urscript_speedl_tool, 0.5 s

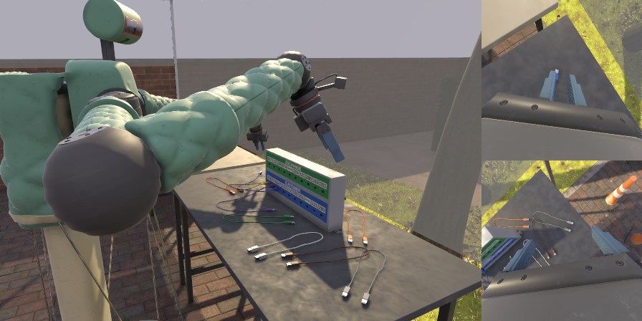R 216 187 733, 50 87 -3, -7 0 -100, 110. L 104 430 1742, 19 86 47, 93 0 -38, 24. Base. Camera 590, 0 28 96, 100 2 0

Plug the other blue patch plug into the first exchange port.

speedl(in_tool([0.001, -0.001, 0.001, 0.00, 0.00, 0.00]), a=5) # right
rq_move(0) # right
speedl(in_tool([-0.089, -0.007, 0.168, 0.10, 0.01, -0.16]), a=5) # left
rq_move(200) # left
set_base([0.000, 0.000, 0.000])
